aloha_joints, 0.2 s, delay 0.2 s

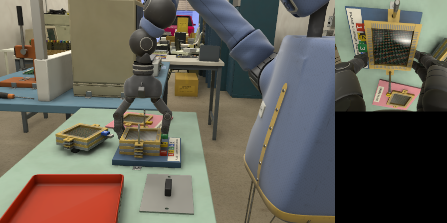R joints 139 21 -117 131 -55 30 -159, 521 -12 59, 0 0 -100, 100 -4 0, 107, tips 0 -66 177, 15 63 178, -15 63 178. Torso joints 463. Base. Camera 455 829 379, -1 -96 -29, -100 0 3
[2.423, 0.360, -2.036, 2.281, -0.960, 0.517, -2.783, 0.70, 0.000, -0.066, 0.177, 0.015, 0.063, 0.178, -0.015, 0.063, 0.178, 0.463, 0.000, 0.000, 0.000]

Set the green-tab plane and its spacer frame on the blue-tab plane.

[2.462, 0.372, -2.014, 2.269, -0.977, 0.572, -2.793, 0.60, 0.000, -0.031, 0.175, 0.015, 0.034, 0.176, -0.015, 0.034, 0.176, 0.462, 0.000, 0.000, 0.000]
